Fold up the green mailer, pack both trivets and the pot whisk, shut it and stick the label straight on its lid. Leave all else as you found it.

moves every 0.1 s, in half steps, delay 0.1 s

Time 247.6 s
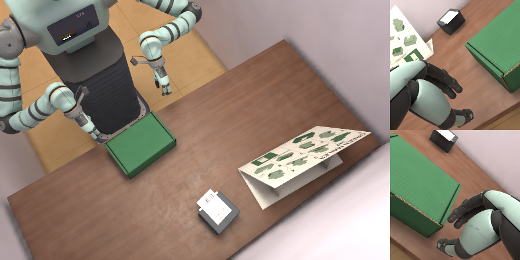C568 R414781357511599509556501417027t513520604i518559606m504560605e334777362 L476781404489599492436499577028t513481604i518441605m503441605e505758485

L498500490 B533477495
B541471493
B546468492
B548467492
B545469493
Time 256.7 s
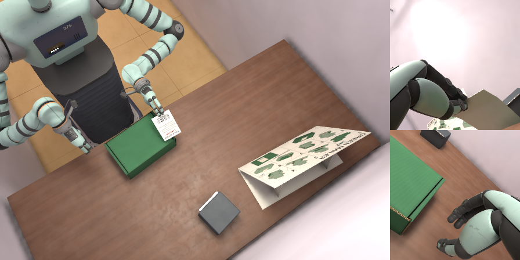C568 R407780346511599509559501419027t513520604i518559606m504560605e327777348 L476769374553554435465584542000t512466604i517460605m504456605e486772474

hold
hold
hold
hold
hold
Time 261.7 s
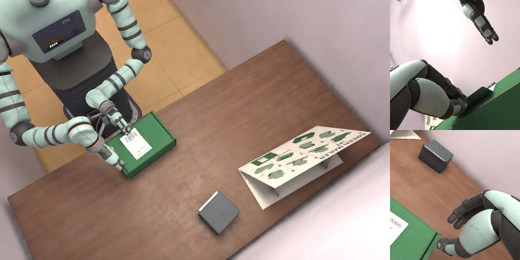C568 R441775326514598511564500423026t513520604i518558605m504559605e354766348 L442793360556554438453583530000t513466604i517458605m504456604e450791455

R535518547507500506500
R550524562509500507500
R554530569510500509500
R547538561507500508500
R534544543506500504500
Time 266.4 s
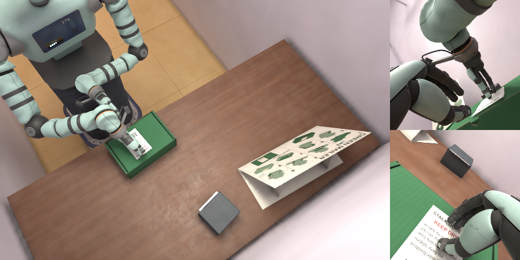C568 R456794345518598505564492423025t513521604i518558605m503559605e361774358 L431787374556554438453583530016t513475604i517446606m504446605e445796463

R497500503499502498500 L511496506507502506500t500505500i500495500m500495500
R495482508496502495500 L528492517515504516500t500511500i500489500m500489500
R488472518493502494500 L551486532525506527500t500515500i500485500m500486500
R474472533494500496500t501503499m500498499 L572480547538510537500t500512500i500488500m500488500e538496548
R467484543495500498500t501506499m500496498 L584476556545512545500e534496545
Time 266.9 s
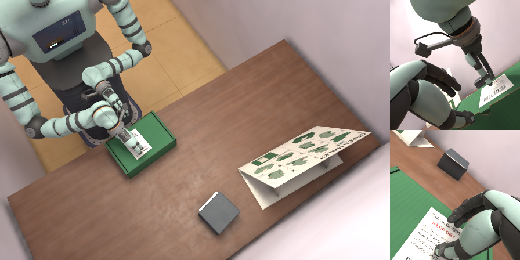C568 R454790347521598502562488423035t512513605i518558605m503563607e360776358 L439786379544572446442569544040t513487605i517434606m504434606e449796468

R468496540t501506499 L589476558547514549500e511500530
R478508528499500498500m500498499 L587478554547514549500e491504504
R490520512t500502500 L584482551546512547500e477502468
R495526504m500499500 L568486542538510539500e489494455
R496524501 L548490529528508528500e512486463
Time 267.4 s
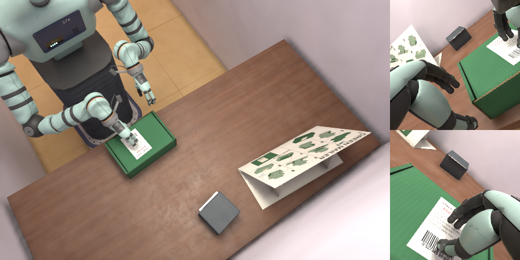C568 R448792354523597500562486423027t513519604i518558605m503559605e355781361 L462782395499598481431514571050t513492605i517429606m504430606e451796472

R498512501 L528492517517504515500e517486476
R498510501 Le509494490
R500494500
R499466498
R484446498501500502500t500492500i500507500m500506500e507488491
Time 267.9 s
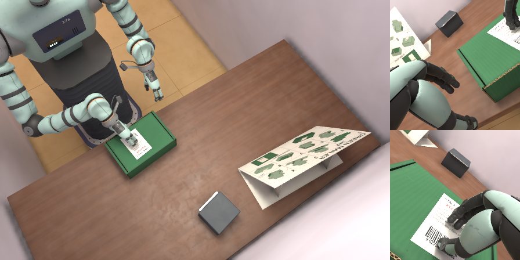C568 R448793355522598500562486423025t513521604i518558605m503559605e355781362 L467781399489599491432500574050t513492605i517429606m504430606e453794467

R456448498501500504500t500488500i500512500m500512500e489494489
R425462495504502505500t500489500e466508494
R395476489507504508500e443518496
R380484484509504512500e428518498 L498496501
R378488485509504512500e426514498
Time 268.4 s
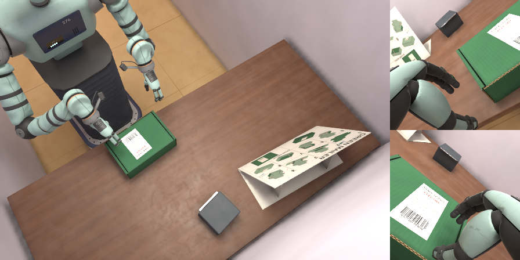C568 R429782352518598504561492421049t513509604i518570605m503570605e348782360 L467781399489599491432500574050t513492605i517429606m504430606e453794467

R395488489506504510500
R424492493505502509500
R455494496
R480496499501500504500
hold
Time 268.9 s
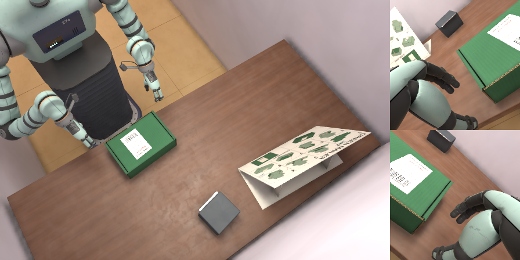C568 R408781350512599509560500420050t513508604i518570605m503571605e332785359 L467781398489599491432500573050t513492605i517429606m504430606e453794467

hold
hold
R499498503
hold
L497496503
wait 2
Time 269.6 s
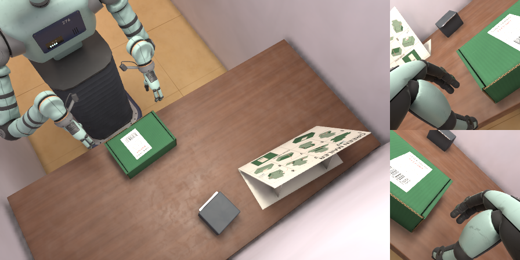C568 R408781350511599509560500420050t513508604i518570605m503571605e332784359 L467781398489599491432500573050t513492605i517429606m504430606e453794467

L499496503
hold
hold
hold
hold
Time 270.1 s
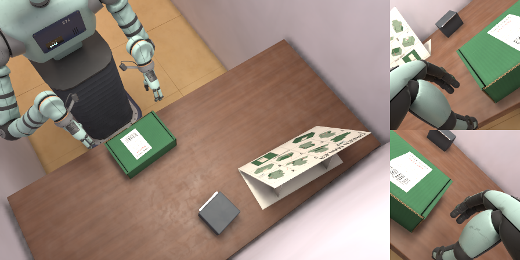C568 R408781350511599509560500420050t513508604i518570605m503571605e332784359 L467781399489599491432500573050t513492605i517429606m504430606e453794466

hold
hold
hold
hold
hold
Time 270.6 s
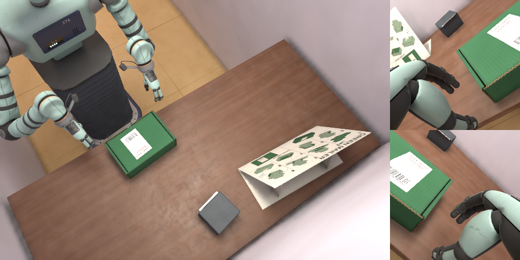C568 R408781350511599509560500420050t513508604i518570605m503571605e332784359 L467781399489599491432500573050t513492605i517429606m504430606e453794466

done
